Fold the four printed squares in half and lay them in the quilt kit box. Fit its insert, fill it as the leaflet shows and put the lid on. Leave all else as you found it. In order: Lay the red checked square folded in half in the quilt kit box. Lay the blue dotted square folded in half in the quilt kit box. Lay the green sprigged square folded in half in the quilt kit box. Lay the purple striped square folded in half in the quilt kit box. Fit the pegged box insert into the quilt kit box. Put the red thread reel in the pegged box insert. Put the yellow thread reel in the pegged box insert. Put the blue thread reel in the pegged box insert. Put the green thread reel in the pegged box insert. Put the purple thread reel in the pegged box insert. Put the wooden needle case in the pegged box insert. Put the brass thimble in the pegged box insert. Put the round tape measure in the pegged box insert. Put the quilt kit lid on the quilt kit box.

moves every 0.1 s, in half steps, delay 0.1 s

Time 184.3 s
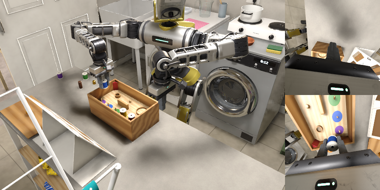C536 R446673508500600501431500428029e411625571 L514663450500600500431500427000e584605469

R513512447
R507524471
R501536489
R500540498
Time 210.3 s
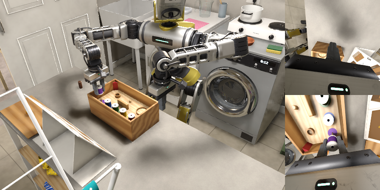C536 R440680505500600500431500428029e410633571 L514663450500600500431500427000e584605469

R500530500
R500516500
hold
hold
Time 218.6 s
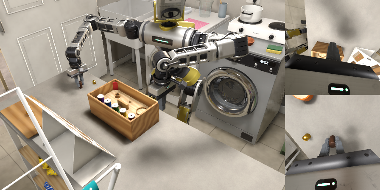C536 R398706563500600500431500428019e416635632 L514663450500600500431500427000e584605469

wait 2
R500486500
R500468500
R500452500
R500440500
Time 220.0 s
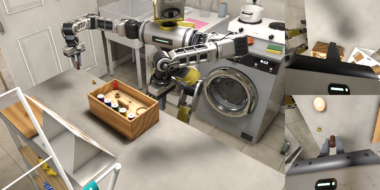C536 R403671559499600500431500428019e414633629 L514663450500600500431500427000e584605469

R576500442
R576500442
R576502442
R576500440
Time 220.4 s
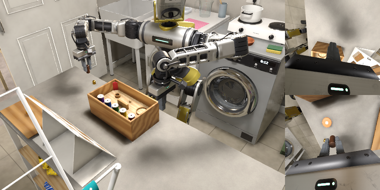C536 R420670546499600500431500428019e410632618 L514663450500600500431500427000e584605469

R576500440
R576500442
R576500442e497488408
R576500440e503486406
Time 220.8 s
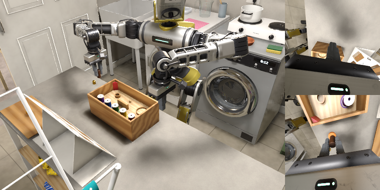C536 R437670533499600500431500428019e406631599 L514663450500600500431500427000e584605469

R576500440
R573502445
R562504451
R548508463
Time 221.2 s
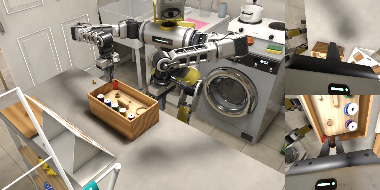C536 R454671521500600500431500428019e409629578 L514663450500600500431500427000e584605469

R528520479
R512530491
R503534497
R500530500
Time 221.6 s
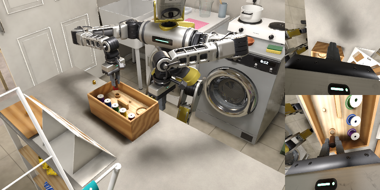C536 R459676516500600500431500428019e411630569 L514663450500600500431500427000e584605469

R498516500
hold
R500500500
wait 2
R500508500
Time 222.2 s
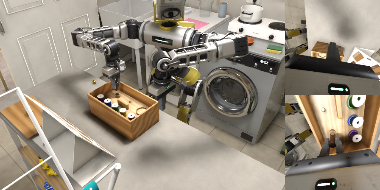C536 R459679516500600500431500428019e411632569 L514663450500600500431500427000e584605469

R500516500
R500522500
R502522500
R502516500
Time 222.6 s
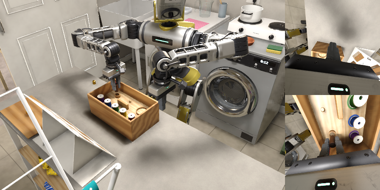C536 R459682516500600500431500428019e411634569 L514663450500600500431500427000e584605469

R500512500
R500510500e497496503
R500508500
R500506500
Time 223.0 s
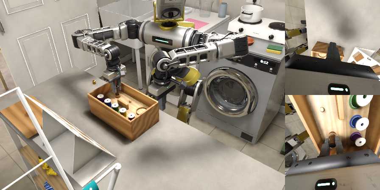C536 R459685516500600500431500428019e411635569 L514663450500600500431500427000e584605469

R500506500
R500506500
R500506500
hold
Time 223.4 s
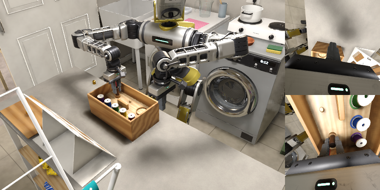C536 R459686516500600500431500428019e411635569 L514663450500600500431500427000e584605469

hold
R500502500
R500498500
hold
R500498498
hold
R501502498
R502506500
R500506500
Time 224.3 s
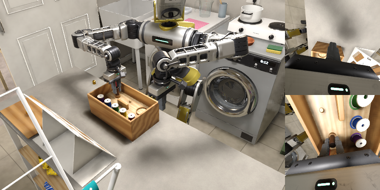C536 R459686516500600500431500428019e411635569 L514663450500600500431500427000e584605469

R500504500
hold
hold
hold
R500504502
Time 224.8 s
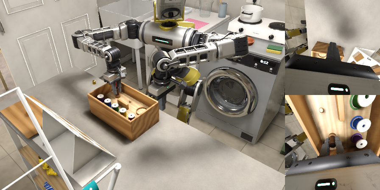C536 R459687516500600500431500428019e411635569 L514663450500600500431500427000e584605469

R500508502
R498510500
R500510500
R500510500
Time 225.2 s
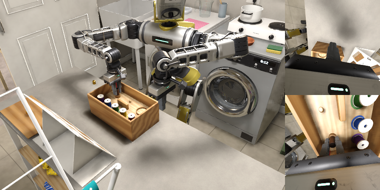C536 R459689516500600500431500428019e411636569 L514663450500600500431500427000e584605469

R500508500
R500504500
hold
hold
R500502500
R500500500
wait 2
R500498500500500500513
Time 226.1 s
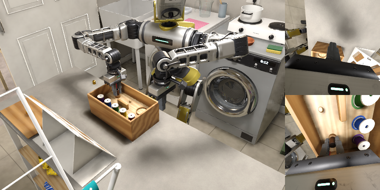C536 R459690516500600500431500428019e411637569 L514663450500600500431500427000e584605469

R500494500
R500486498
R500478500
R500468500
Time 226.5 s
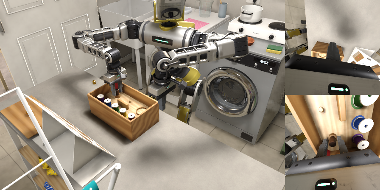C536 R459688516500600500431500428032e411636569 L514663450500600500431500427000e584605469

R498458500
R497448503
R493448512
R474466535
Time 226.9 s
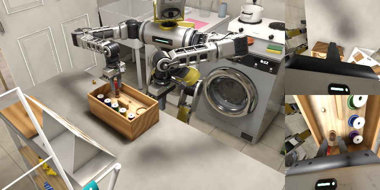C536 R459679517500600500431500428032e411632569 L514663450500600500431500427000e584605469

R454486561
R445498576
R445500576
R445500576
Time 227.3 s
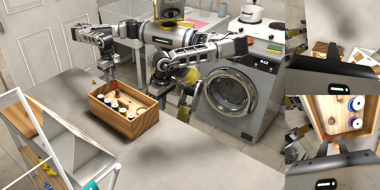C536 R450674528500600500431500428032e407631585 L514663450500600500431500427000e584605469

R445502578
R443500578
R443500576
R445500576
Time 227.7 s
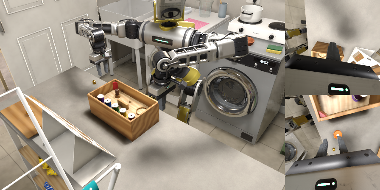C536 R438674545500600500431500428032e408633610 L514663450500600500431500427000e584605469

R445500576
R443500576
R444502574
R451506566e544504569
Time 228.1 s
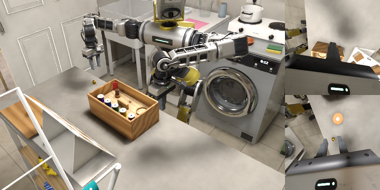C536 R425674562500600500431500428032e416633633 L514663450500600500431500427000e584605469

R460516553e538506552
R477538531e524504531
R492558510e512500516
R500568500e503498505
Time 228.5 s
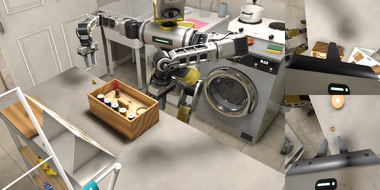C536 R417679574500600500431500428032e425634645 L514662450500600500431500427000e584605469

R500568500e500498502
R500566500
R500562500
R500548500
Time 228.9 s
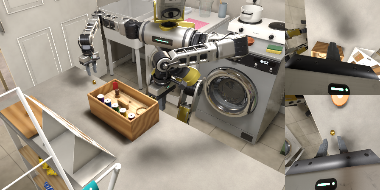C536 R417694574500600500431500428032e425633645 L514663450500600500431500427000e584605469

R500532500
R500516500
hold
hold
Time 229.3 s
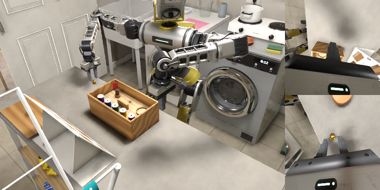C536 R416702574500600500431500428032e424633644 L514663450500600500431500427000e584605469

hold
R502510500
R501520498
R500526498
R500526500
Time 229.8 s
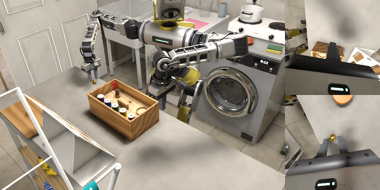C536 R417704574500600500431500428032e424633644 L514663450500600500431500427000e584605469

R500524502
R500520500
hold
hold
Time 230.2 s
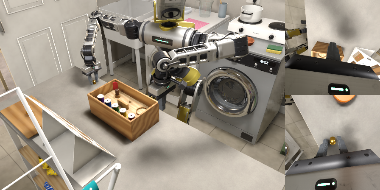C536 R417710574500600500431500428032e423633642 L514663450500600500431500427000e584605469

R500500500
hold
R500500500500500500497
hold
R500500500500500500497
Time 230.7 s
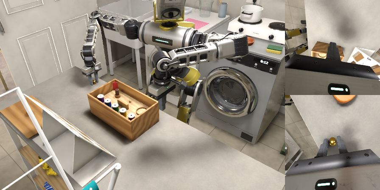C536 R417710574500600500431500428029e423633642 L514663450500600500431500427000e584605469

R500500500500500500497
R500500500500500500497
R500500500500500500497
R500500500500500500497
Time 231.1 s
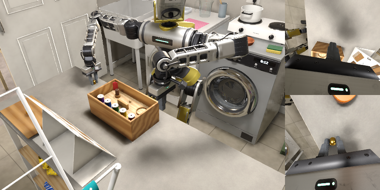C536 R417710574500600500431500428023e423633642 L514663450500600500431500427000e584605469

R500500500500500500497
R500500500500500500497
R500500500500500500497
R500500500500500500497
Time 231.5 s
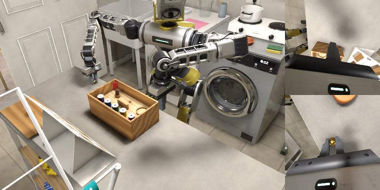C536 R417710574500600500431500428018e423633642 L514663450500600500431500427000e584605469

hold
hold
R500500500500500500497
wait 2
R500484500
R500468500
R500452500
R500438500
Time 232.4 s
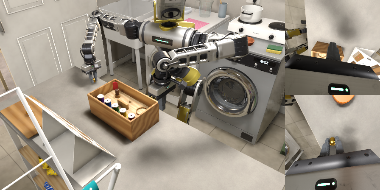C536 R417705574500600500431500428018e423633643 L514663450500600500431500427000e584605469

R500426500
R500418500e504508507
R500414500e502512501
R501416498
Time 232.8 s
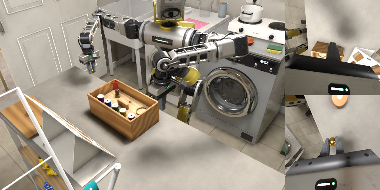C536 R417688574500600500431499428018e425633645 L514662450500600500431500427000e584605469

R514432482
R530454464
R546478445
R557494430
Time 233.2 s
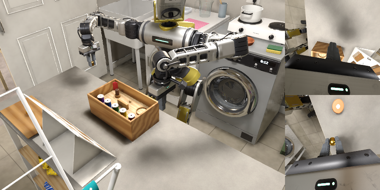C536 R421675568499600500431499428018e422634641 L514663450500600500431500427000e584605469

R561500425
R563502424
R564500426
R562500427e473488391
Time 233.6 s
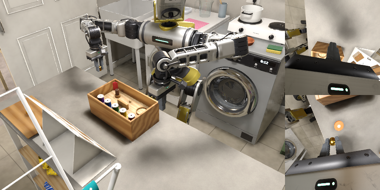C536 R435675552499600500431500428018e411633621 L514663450500600500431500427000e584605469

R561500425e479488392
R561500425
R563500424
R564500426
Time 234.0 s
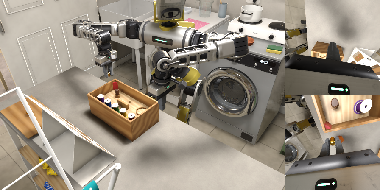C536 R449675535500600500431500428018e406631595 L514662450500600500431500427000e584605469

R562500427
R562500427
R561500425e535492402
R562500427e540488412
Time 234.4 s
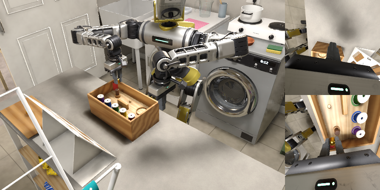C536 R463674519500600501431500428018e411630570 L514663450500600500431500427000e584605469

R557500432
R549502440
R533514461
R517524479
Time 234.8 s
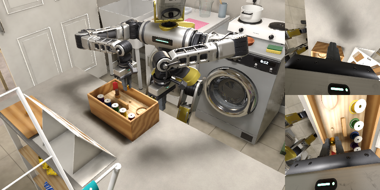C536 R475675505500600501431500428018e420628552 L514663450500600500431500427000e584605469

R504528493
R500528498
R500518500
hold
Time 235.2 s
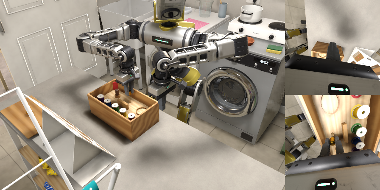C536 R477681503500600500431500428018e422631550 L514663450500600500431500427000e584605469

hold
hold
R500508500
R500514500
R500518500
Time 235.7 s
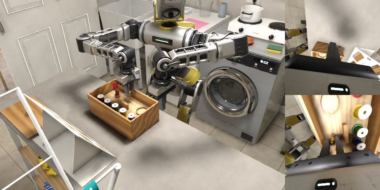C536 R477682503500600500431500428018e422632550 L514663450500600500431500427000e584605469

R500518500
R500520500
R500520500
R500518498
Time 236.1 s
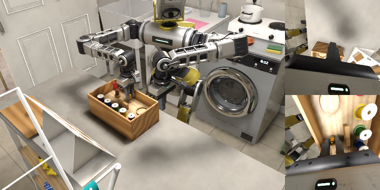C536 R477687503500600500431500428018e422634550 L514663450500600500431500427000e584605469

R500516498
R500514500
R500514500
R500512500
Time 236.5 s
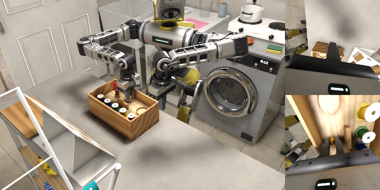C536 R477690503500600500431500428018e422636550 L514663450500600500431500427000e584605469

R500510500
R500506500
hold
hold
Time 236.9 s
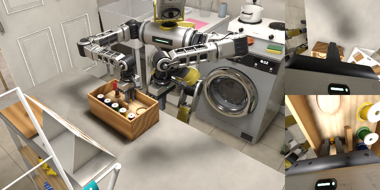C536 R477692503500600500431500428018e422638550 L514663450500600500431500427000e584605469

R500504500
R500508500
R500510500
R500510500
hold
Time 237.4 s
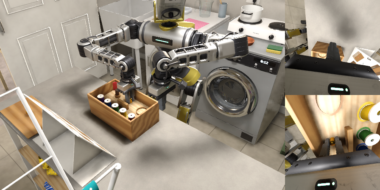C536 R477693503500600500431500428018e422638550 L514663450500600500431500427000e584605469

hold
R500502500500500500510
R500500500
R500498500
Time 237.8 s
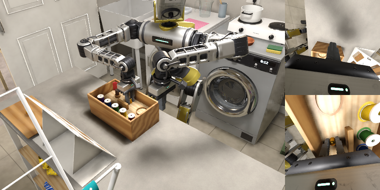C536 R477694503500600500431500428028e422639550 L514663450500600500431500427000e584605469

R500496500
R500494500
R500490500
R500478500
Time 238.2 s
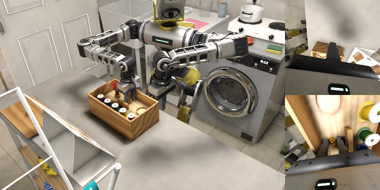C536 R477693503500600500431500428028e422638550 L514663450500600500431500427000e584605469

R500464500e498476500
R500454500e500470498
R499450502e499472502
R495442505500502500500e497472505
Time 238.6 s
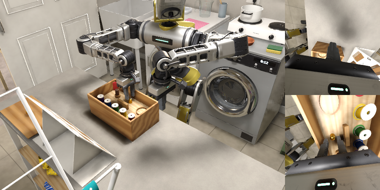C536 R477684503500600500431500428028e422634550 L514662450500600500431500427000e584604469

R490440509500504500500e493470512
R493460506
R499488502
hold
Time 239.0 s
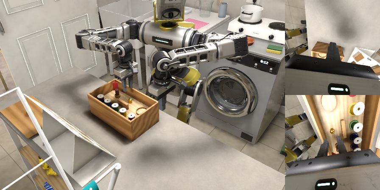C536 R475674504500600499430499429028e421628551 L514663450500600500431500427000e584605469

hold
hold
R470500528500516500536
R438498555500530500500
R426498566500534500500
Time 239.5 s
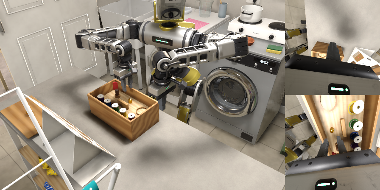C536 R473675507500600500426499433039e419628554 L514663450500600500431500427000e584605469

R428500566502534500500
R430500565502532500500
R428500566500532500500
R428500566500534500500e481502604
